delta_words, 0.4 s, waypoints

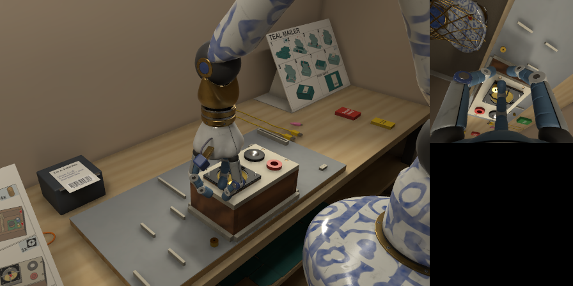R 7 431 587, 1 100 0, -66 0 75, 23, tips 0 -19 146, 17 10 147, -17 10 146. Base. Camera 584, 0 49 87, 100 0 0

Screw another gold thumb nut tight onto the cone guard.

R left 8 down 13 near 10 ccw 32 close 1t500500500i500500500m500500500 B500500500
